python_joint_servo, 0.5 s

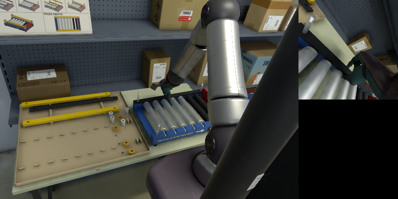R joints 17 50 4 99 34 -13 -58, 610 -159 73, 1 -31 -95, 100 0 1, 9, tips 15 30 124, 15 62 125, 7 45 63, -10 43 56, -22 42 51. Torso joints 664. Base. Camera -157 358 710, 71 -38 -59, -39 -91 13
arm.servo_j([0.299, 0.870, 0.067, 1.735, 0.602, -0.219, -1.015])
arm.gripper.move(0.009)
arm.move_thumb(0.015, 0.030, 0.124)
arm.move_index(0.015, 0.062, 0.125)
arm.move_middle(0.007, 0.045, 0.063)
arm.move_ring(-0.010, 0.043, 0.056)
arm.move_little(-0.022, 0.042, 0.051)
torso.move(0.664)
base.move(0.000, 0.000, 0.000)

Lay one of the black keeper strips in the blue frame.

arm.servo_j([0.316, 0.885, 0.084, 1.729, 0.587, -0.225, -1.008])
arm.gripper.move(0.000)
arm.move_thumb(0.015, 0.037, 0.122)
arm.move_index(0.016, 0.056, 0.123)
arm.move_ring(-0.010, 0.043, 0.055)
arm.move_little(-0.021, 0.041, 0.051)
